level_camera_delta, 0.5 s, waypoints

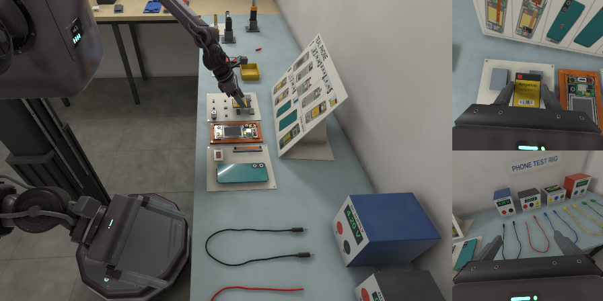R -100 459 197, 88 46 -10, -15 7 -99, 110. L 66 633 880, 51 86 2, 5 0 -100, 57. Base. Camera 681, 0 73 69, 100 0 0

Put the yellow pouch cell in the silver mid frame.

R500500499500500500500 L472504385500500500498 B500500500
